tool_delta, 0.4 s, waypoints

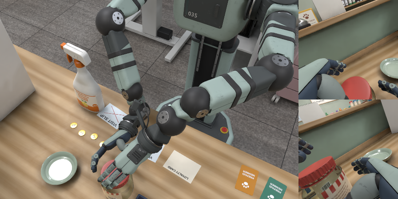R -106 749 349, 14 23 -96, -99 -3 -15, 81, tips 14 -22 98, 18 100 97, 3 99 100, -10 98 97. L -91 659 317, -45 87 21, 53 7 84, 81, tips 14 16 101, 17 -97 101, 3 -97 102, -10 -97 99. Camera 803, 0 78 63, 100 1 0

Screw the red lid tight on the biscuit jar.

R519499422500500500500t498494494i500508495m500509493r500510493 L514536452519511481500t499503498i501498498m500499499r500498498
